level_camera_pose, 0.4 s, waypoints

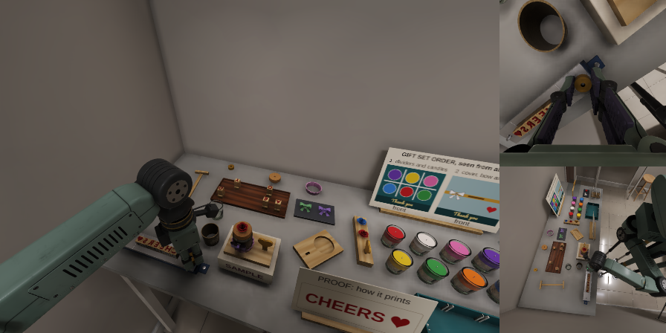R -145 490 262, 0 100 0, 52 0 -85, 23. Base. Camera 539, 0 62 78, 100 0 0
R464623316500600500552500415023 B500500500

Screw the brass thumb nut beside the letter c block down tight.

R463622315500600500466500406018
